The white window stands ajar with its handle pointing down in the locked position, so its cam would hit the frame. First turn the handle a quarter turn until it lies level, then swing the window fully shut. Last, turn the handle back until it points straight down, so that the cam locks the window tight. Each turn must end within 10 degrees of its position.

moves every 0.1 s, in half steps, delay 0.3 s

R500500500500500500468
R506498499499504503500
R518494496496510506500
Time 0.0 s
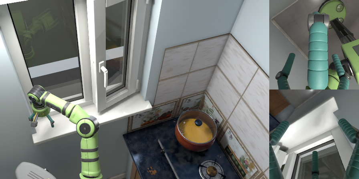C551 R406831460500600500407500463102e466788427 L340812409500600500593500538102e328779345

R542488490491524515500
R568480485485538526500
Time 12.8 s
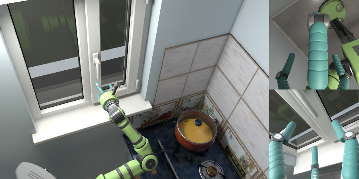C551 R479796487464526589593500538080e538832406 L341812409500600500593500538102e328779345

R501502497
hold
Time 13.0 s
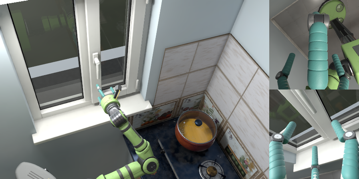C551 R480797485464526589593500538080e538833405 L341812409500600500593500538102e328779345

hold
hold
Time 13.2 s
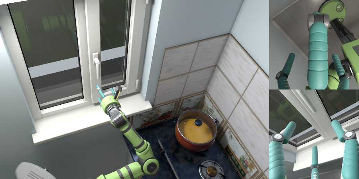C551 R480797484463527589593500538080e539833405 L340812409500600500593500538102e328779344

hold
hold
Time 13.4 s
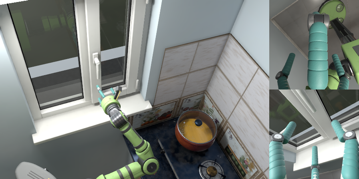C551 R480797484463527589593500538080e539833405 L340812409500600500593500538102e328779344

hold
hold
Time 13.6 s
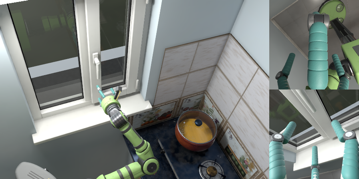C551 R480797484463527589593500538080e539833405 L340812409500600500593500538102e328779344

hold
hold
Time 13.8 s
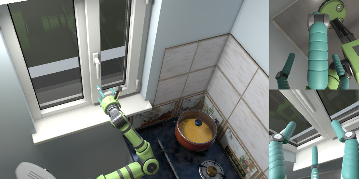C551 R480797484463527589593500538080e539833405 L340812409500600500593500538102e328779344

hold
hold
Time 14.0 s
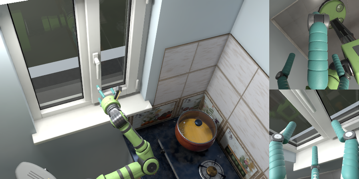C551 R480797484463527589593500538080e539833405 L340812409500600500593500538102e328779344

hold
hold
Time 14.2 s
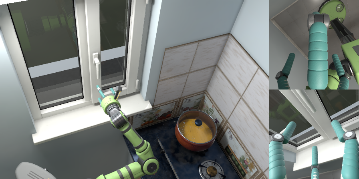C551 R480797484463527589593500538080e539833405 L340812409500600500593500538102e328779344

hold
hold
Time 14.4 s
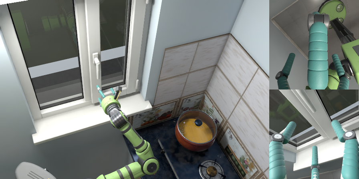C551 R480797484463527589593500538080e539833405 L340812409500600500593500538102e328779344

hold
hold
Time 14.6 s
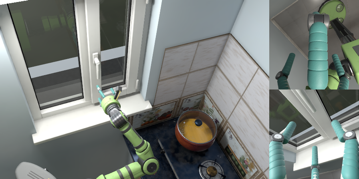C551 R480797484463527589593500538080e539833405 L340812409500600500593500538102e328779344

done
